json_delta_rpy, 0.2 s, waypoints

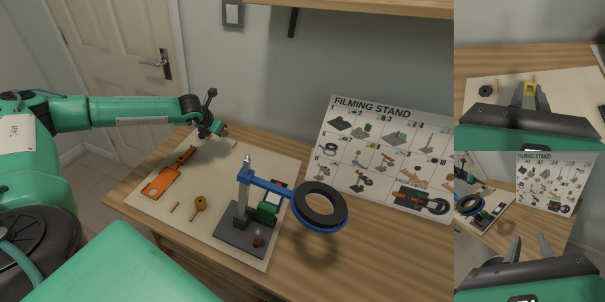R 441 -290 274, 55 56 -62, 71 -71 0, 36. L 652 430 102, 65 -9 -76, -15 -99 -1, 23. Base. Head 34 42. Camera 122 47 600, 61 42 -68, 56 -83 0

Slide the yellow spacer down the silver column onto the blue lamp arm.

{"right": {"position": {"x": 0.2, "y": -0.1, "z": 0.0}}, "left": {"position": {"x": -30.1, "y": -31.2, "z": 31.7}, "rotation": {"roll": -0.2, "pitch": -0.1, "yaw": -9.5}, "grip": 0.00}, "base": {"forward": 0.1, "left": -0.1, "turn_left": 0.0}}
